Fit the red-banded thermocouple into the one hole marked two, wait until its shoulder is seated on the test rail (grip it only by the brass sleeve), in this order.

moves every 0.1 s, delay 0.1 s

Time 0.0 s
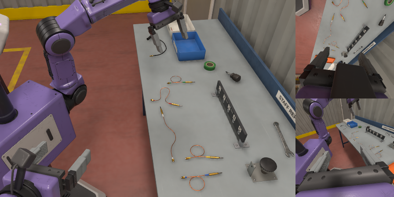C543 R452616332522535591597498477094e372641259 L519618445534593488586475545094e429593416

hold
L500502501501502500500
L499505503502505499500
L498510504504510498500
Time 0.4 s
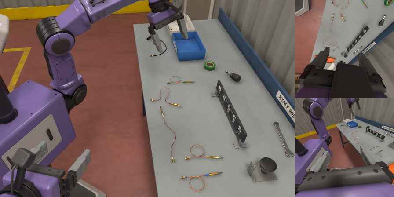C543 R452616332522535591597498477094e372641259 L519619445533593488586475545094e429593416

L498515506506514497500
L497519507508518497500e496502492
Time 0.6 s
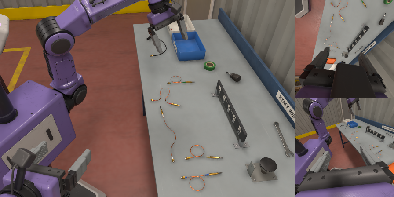C543 R452616332522535591597498477094e372641259 L519620446534593488587474541094e429593416

L497522509509520496500e497502491
L497523510510522496500e497502491
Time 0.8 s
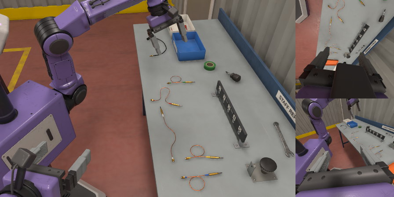C543 R452616332522535591597498477094e372641259 L518624447534593489591470529094e428593415

L497524509510522496500e496502493
L497524509510522496500e497502494
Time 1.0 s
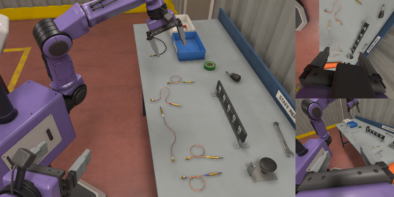C543 R452616332522535591597498477094e372641259 L518627449535593490593466515094e427593413

L497525509510522496500e497502495
L498524509511523496500e497501496
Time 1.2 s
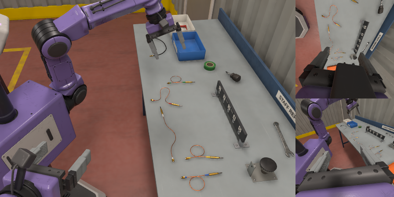C543 R452616332522535591597498477094e372641259 L518630450536593490593464505094e427593413

L498525509511523496500e498501497
L499524509510523496500e498500497
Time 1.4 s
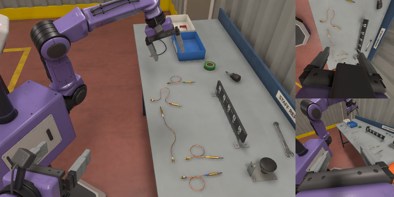C543 R452616332522535591597498477094e372641259 L517635451537592491592462491094e426594412

L498525509510522496500e499500498
L499525508510522496500e500500499
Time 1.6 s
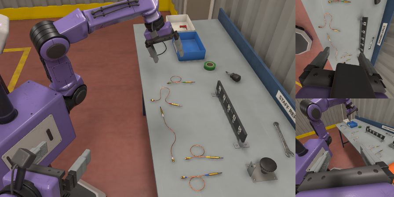C543 R452616332522535591597498477094e372641259 L517639453538592491589461477094e426594412

L499525508510522496500e500500499
L499524507510523496500e501500500
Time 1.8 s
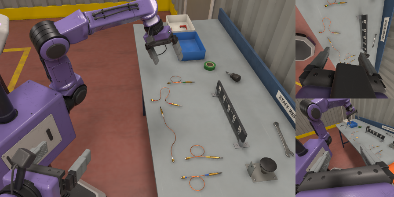C543 R452616332522535591597498477094e372641259 L517643454539592492584461464094e426594412

L500524507510523496500e501500501
L500525507510523496500e501500502
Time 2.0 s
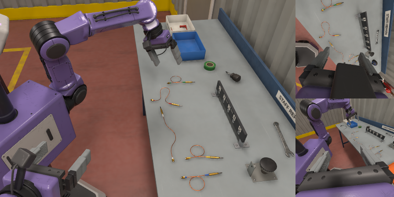C543 R452616332522535591597498477094e372641259 L517647455540591492578461451094e426594412

L500525507510522496500e502499503
L500525507510522496500e502499504
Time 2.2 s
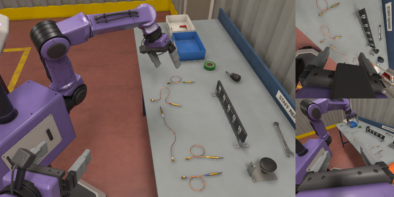C543 R452616332522535591597498477094e372641259 L517651456541591491570462439094e426594412

L501525506511522495500e503498505
L502525506511523495500e505499506
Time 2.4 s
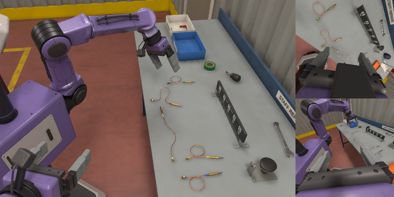C543 R452616332522535591597498477094e372641259 L517656458543590491558465427094e427593413

L502525505510523496500e509500501
L502525505510523496500e515503496
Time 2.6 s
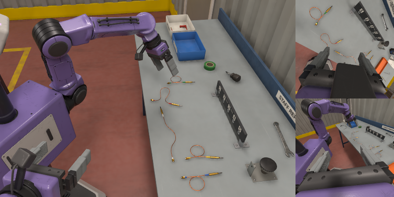C543 R452616332522535591597498477094e372641259 L517659459544589491550468420094e427593414

L503525504510522496500e518504494
L504525504510522496500e516503498
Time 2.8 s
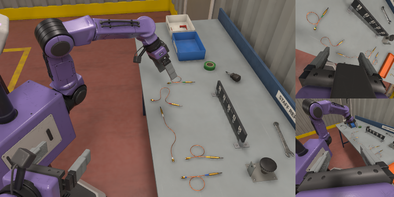C543 R452616332522535591597498477094e372641259 L518663459544589490538471412094e429593414

L504525503510522496500e517503499
L505525503510522495500e516503502
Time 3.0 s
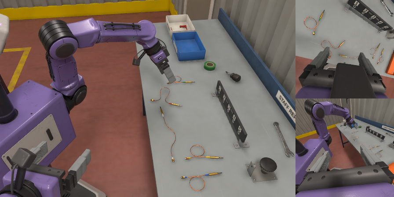C543 R452616332522535591597498477094e372641259 L518667460545589490526476407094e432594413

L505525503510523495500e515502505
L507525501511523495500e516503506
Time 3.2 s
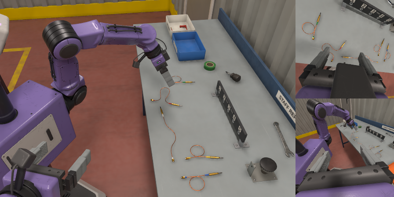C543 R452616332522535591597498477094e372641259 L519671460546588489514480403094e435594413

L507525500511523496500e518504504
L508523499510521496500e518504504
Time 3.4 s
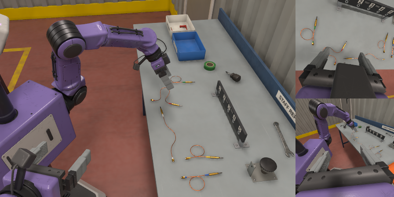C543 R452616332522535591597498477094e372641259 L520675461547587488500486401094e438595415

L508520499509519497500
L507516499507515497500
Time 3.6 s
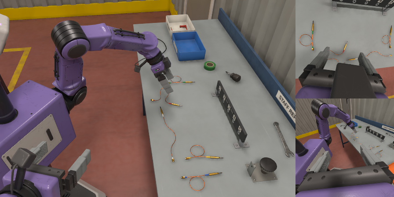C543 R452616332522535591597498477094e372641259 L522680461547587487485493401094e442596416

L506512499505512498500
L504508499503508498500
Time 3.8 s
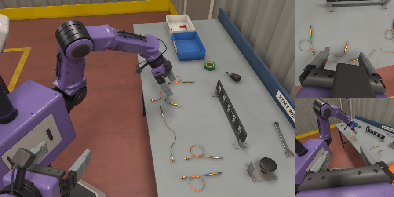C543 R452616332522535591597498477094e372641259 L523682460547587486478497403094e443596416

hold
hold
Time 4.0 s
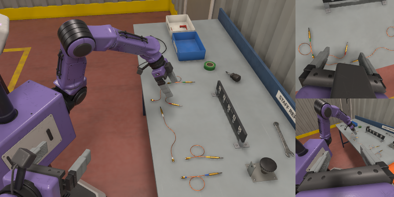C543 R452616332522535591597498477094e372641259 L523684460548587486472499404094e444596418

hold
hold
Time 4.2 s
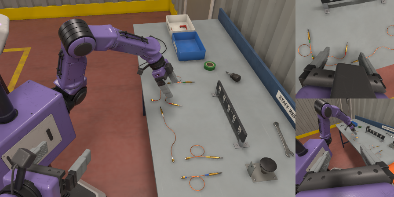C543 R452616332522535591597498477094e372641259 L524685460548587485471500404094e444596418

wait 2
L499505499500500500491
L498511498500500500473
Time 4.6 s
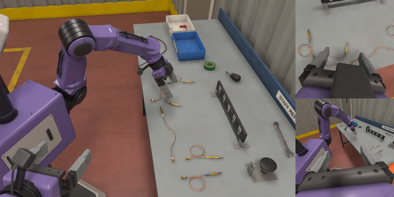C543 R452616332522535591597498477094e372641259 L524685460548587485471500404094e444596418

L497519496e509505496
L497524495500501500479e515508492
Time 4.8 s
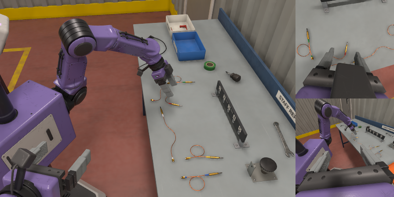C543 R452616332522535591597498477094e372641259 L523687460548587485471500404067e445596418

L499530494e518509494
L501532494501501500487e518508500
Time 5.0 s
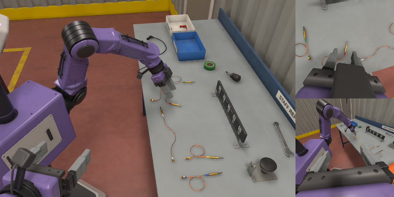C543 R452616332522535591597498477094e372641259 L523691459548587485470500404046e446597418

L503530494e517506505
L505526495500501500493e516506507
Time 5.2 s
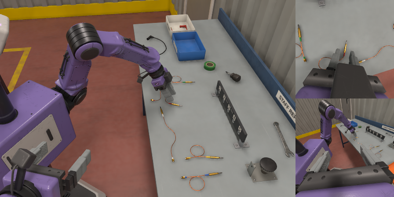C543 R452616332522535591597498477094e372641259 L523696458548587485470500405033e449598417

L505519496
L505514497
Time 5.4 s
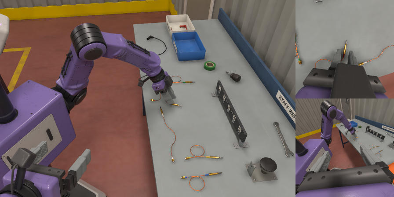C543 R452616332522535591597498477094e372641259 L524700457548587485470500405026e452599418

L503509498
L502506499
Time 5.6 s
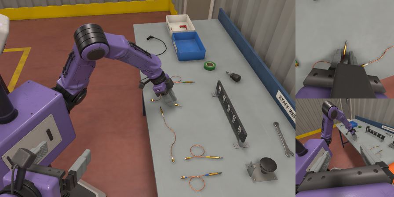C543 R452616332522535591597498477094e372641259 L525703456547587485469500405026e454600419

hold
hold
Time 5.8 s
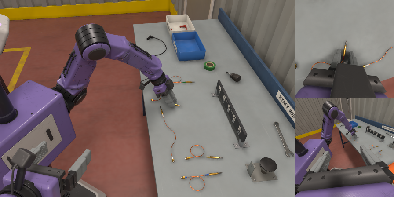C543 R452616332522535591597498477094e372641259 L525703456548587485469500405026e455600420

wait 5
L500500501
hold
hold
hold
L500500500500500500474
hold
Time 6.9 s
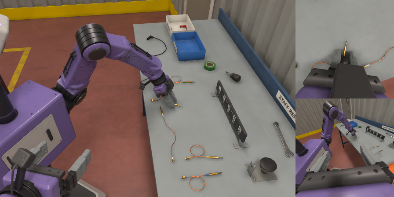C543 R452616332522535591597498477094e372641259 L525703457548587485469500405026e455600420

hold
hold
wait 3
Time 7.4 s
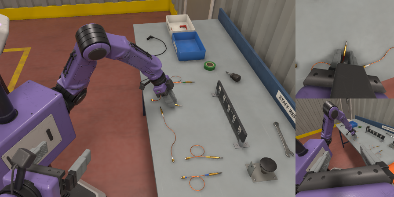C543 R452616332522535591597498477094e372641259 L525703457548587485469500405017e455600420

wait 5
L500499501
L500497501
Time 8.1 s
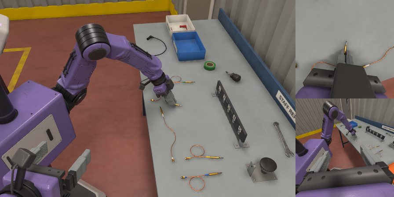C543 R452616332522535591597498477094e372641259 L525703457548587485469500405007e455600420

L502492500500499500500
L504485499500497500500
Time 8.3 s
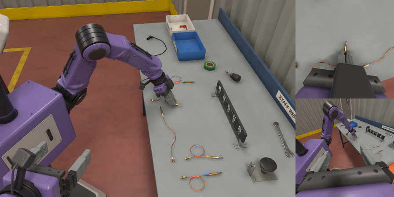C543 R452616332522535591597498477094e372641259 L525703457548587485469500405007e455600420

L512480497500494500500
L523478494500491500500
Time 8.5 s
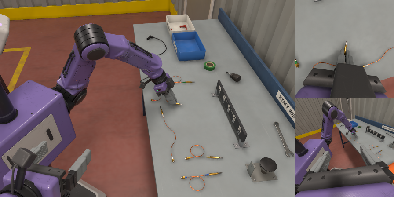C543 R452616332522535591597498477094e372641259 L526701457548587485471500404007e454600419

L535480491501489500500e505510478
L544484489500487500500e513515477
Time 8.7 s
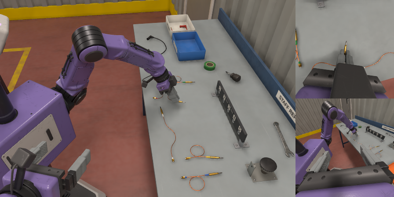C543 R452616332522535591597498477094e372641259 L530697456548587488476500403007e453600417

L550488488500486500500e519519477
L553492488500485499500
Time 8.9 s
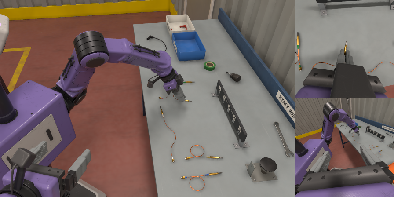C543 R452616332522535591597498477094e372641259 L539694453549587493485500401007e456604411

L554495489500485499500
L553498490500485499500
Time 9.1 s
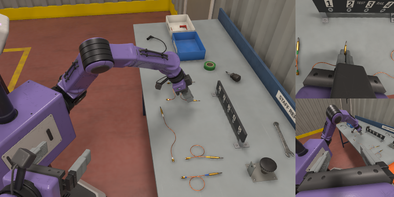C543 R452616332522535591597498477094e372641259 L546693452549587496492500400007e458606410

L549499492500486499500
L543501494500488499500e524527492
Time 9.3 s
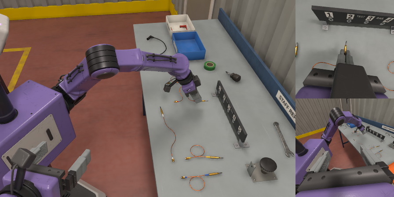C543 R452616332522535591597498477094e372641259 L554693450549587500500500400007e463610408

L534501497500491499500
L525501499500493499500
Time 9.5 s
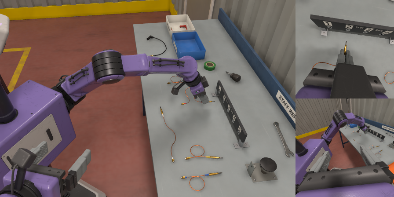C543 R452616332522535591597498477094e372641259 L563693449549587504508500400007e468616406

L516500501
L509500501
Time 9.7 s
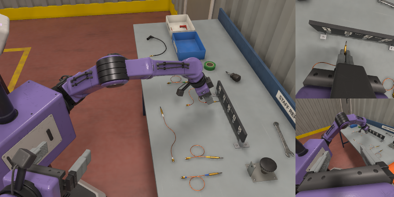C543 R452616332522535591597498477094e372641259 L565693449550587505511500401007e470617406

hold
hold
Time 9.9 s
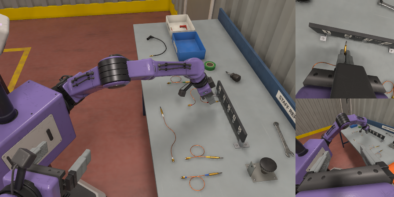C543 R452616332522535591597498477094e372641259 L567693449550586506512500401007e471619406

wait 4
L502500500500500501500
L504500501500500502500
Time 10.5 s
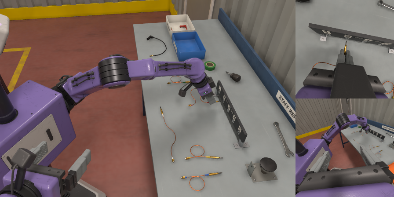C543 R452616332522535591597498477094e372641259 L567693449550586506511500401007e471619406

L507500501
L508500501
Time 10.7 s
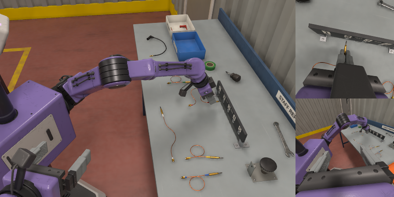C543 R452616332522535591597498477094e372641259 L567693449549587506511500401007e471619406

L509500501
L510499501
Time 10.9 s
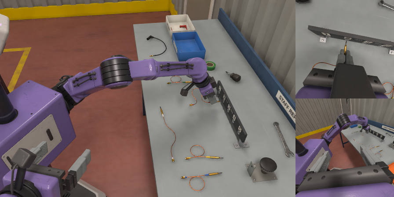C543 R452616332522535591597498477094e372641259 L569693450548587506511500401007e473620407

L510499501
L510500501
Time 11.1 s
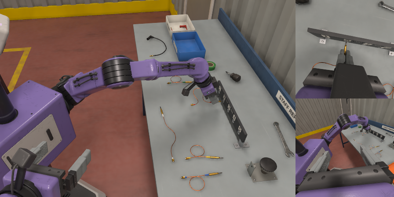C543 R452616332522535591597498477094e372641259 L570693450548587506512500401007e473621408

L510500502
L510500501
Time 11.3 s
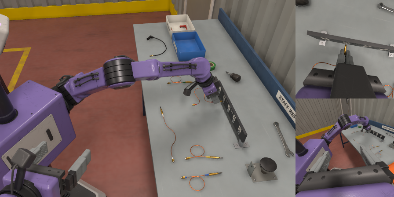C543 R452616332522535591597498477094e372641259 L572693450548587506512500401007e475622409

L509499501500500499500
L509499501
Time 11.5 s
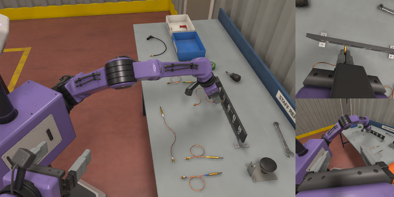C543 R452616332522535591597498477094e372641259 L573693450548588506511500401007e476622409

L509499501
L509500501
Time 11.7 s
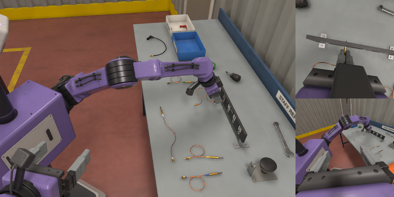C543 R452616332522535591597498477094e372641259 L574693450548588506511500401007e476623410

L509500501
hold
